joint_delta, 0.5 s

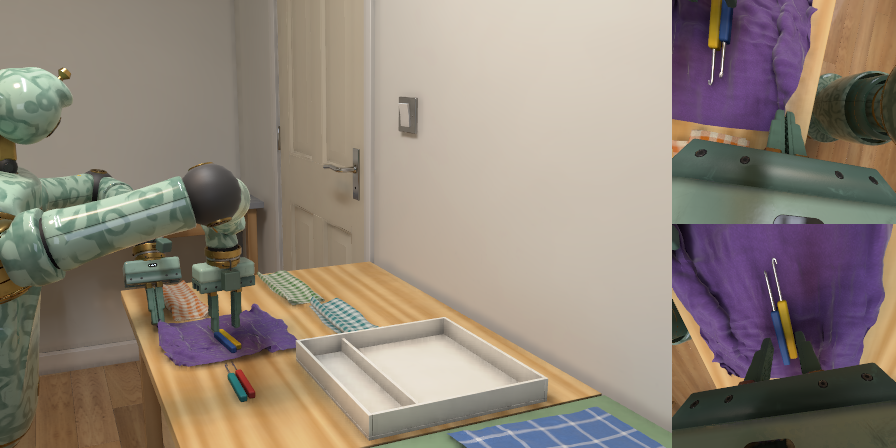R joints 124 12 -113 97 -98 83 -43, 507 -18 42, -1 0 -100, 99 14 -1, 32. L joints 103 55 -97 136 -113 68 -29, 398 108 27, 0 -46 -89, -100 0 0, 2. Torso joints 168. Base. Camera 189 -1307 521, 39 90 -21, 92 -40 -1

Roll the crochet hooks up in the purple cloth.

R486497494498490488509500 L500500500500500500500503 B500500500
